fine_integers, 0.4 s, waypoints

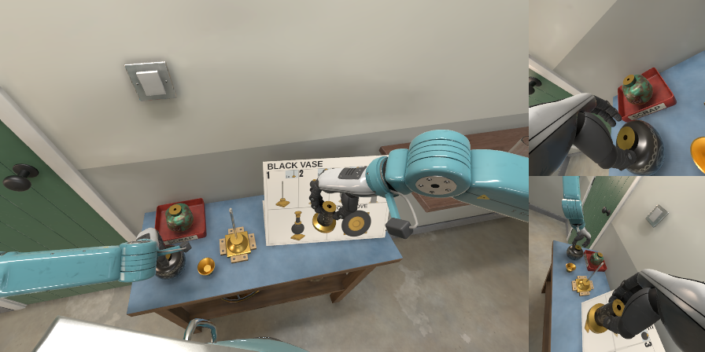R 385 -81 1084, 0 0 -100, 50 86 0, 21, tips 14 28 124, 24 64 125, 5 63 126. L 320 343 857, 0 0 -100, -71 -70 0, 56, tips 15 -12 124, 24 -82 125, 6 -82 126. Base. Camera 108 12 1493, 65 10 -76, 15 -99 0
38501,-8150,108436,-8166,-30306,-1,2053,1427,2794,12389,2367,6388,12498,529,6308,12555,32023,34299,85690,28972,-12084,36,5557,1512,-1152,12433,2397,-8205,12509,641,-8214,12550,0,0,0

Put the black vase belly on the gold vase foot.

38495,-8145,108483,-8165,-30306,-1,554,1918,6098,10988,2008,4378,11696,530,4878,11927,31981,34289,83814,28974,-12094,96,5606,1525,-1118,12435,2396,-8226,12510,639,-8233,12553,-8,16,1
